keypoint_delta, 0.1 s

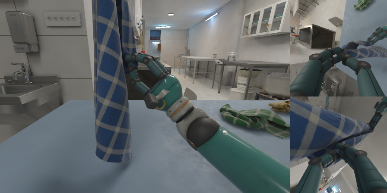R -31 21 363, -66 -63 42, 54 -78 -31, 0, tips 0 -3 145, 12 1 146, -12 4 147. L -85 -241 353, 27 66 70, 10 71 -70, 0, tips 0 5 144, 12 -2 146, -12 1 145. Base. Head 0 17. Camera 1090, 0 30 95, 100 0 0

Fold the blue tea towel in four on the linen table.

R505500487520486511522488510t500525484i500482490m500479489 L496503492500501500499501500t500478486i500519490m500516491 B500500500
